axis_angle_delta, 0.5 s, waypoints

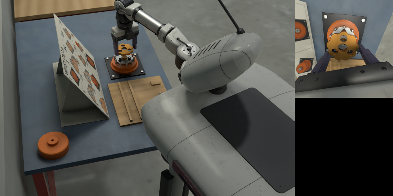R 881 -102 110, -1 0 -100, 4 -100 0, 81. Base. Camera -440 595 1208, 62 -38 -68, -51 -86 2

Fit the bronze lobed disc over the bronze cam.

position: 0.1 0.0 -2.6; rotation: -0.43 -0.90 -0.09 0.3; gripper: 7.1
base: 0.0 0.0 0.0
